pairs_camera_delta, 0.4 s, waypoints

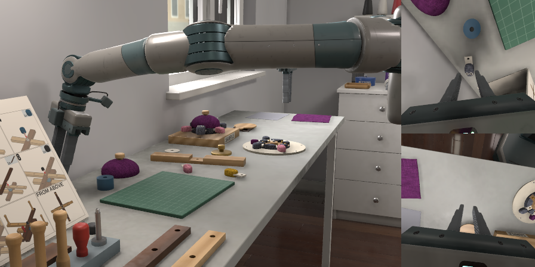R 355 -140 1995, 1 98 20, -39 19 -90, 27. L -356 95 1204, -27 95 19, 64 32 -70, 43. Base. Camera 1195, -1 -98 -20

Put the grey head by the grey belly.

R: position x=+0 y=+0 z=+0 rotation rx=-0.1 ry=+0.0 rz=+0.0 | L: position x=-1 y=+42 z=+9 rotation rx=-0.1 ry=+2.0 rz=+0.2 | base forward=+0 left=+0 turn_left=+0.0
